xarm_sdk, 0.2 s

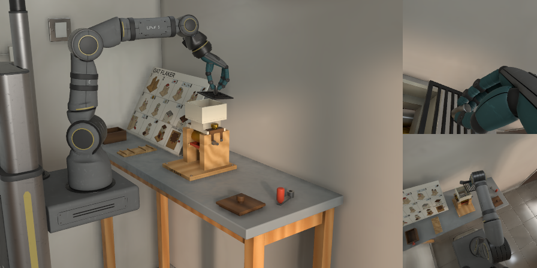R 473 -78 290, -3 6 -100, 88 -47 -6, 7, tips 13 29 104, 20 48 106, 6 49 105. Base. Camera -492 -1412 610, 54 79 -28, 83 -56 -1
arm.set_servo_cartesian([473.5, -78.3, 290.4, -176.7, -2.1, 62.1])
arm.set_gripper_position(74)
arm.move_thumb(12.8, 28.9, 104.3)
arm.move_index(20.3, 48.1, 105.7)
arm.move_middle(5.7, 49.0, 105.2)
base.move(0.0, 0.0, 0.0)

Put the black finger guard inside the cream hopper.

arm.set_servo_cartesian([473.5, -39.2, 277.8, -175.3, -2.2, 61.6])
arm.set_gripper_position(0)
arm.move_thumb(13.6, 36.6, 102.1)
arm.move_index(19.8, 44.8, 104.2)
arm.move_middle(5.5, 45.9, 103.8)
base.move(0.1, -0.1, 0.0)
